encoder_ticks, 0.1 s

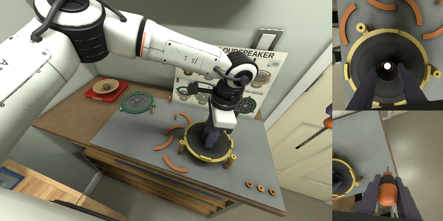R joints 141 51 -117 98 -58 101 71, 416 -286 292, 0 0 -100, -48 -88 0, 29. L joints 109 -1 -110 83 -67 73 -7, 430 -58 88, 0 0 -100, 99 11 0, 43. Torso joints 385. Base. Head 15 45. Camera 148 21 477, 68 18 -71, 26 -97 0
3650,2630,721,3165,1383,3194,2857,29,3292,2041,792,2990,1283,2882,1965,43,385,0,0,2048,2219,2560

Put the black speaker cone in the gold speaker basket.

3650,2630,721,3165,1383,3194,2857,19,3292,2041,792,2990,1283,2882,1965,56,385,0,0,2048,2219,2560
